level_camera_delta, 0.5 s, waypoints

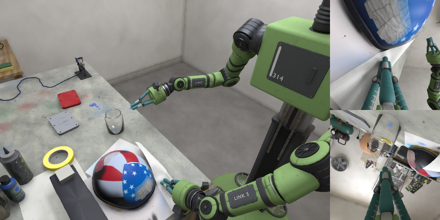R -134 576 746, -84 22 -49, 42 84 -35, 2. L 4 689 443, -58 47 66, -40 -87 27, 3. Camera 708, 0 62 78, 100 -1 0

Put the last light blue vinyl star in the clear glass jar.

R428501493502509497498 L500501500500500500504
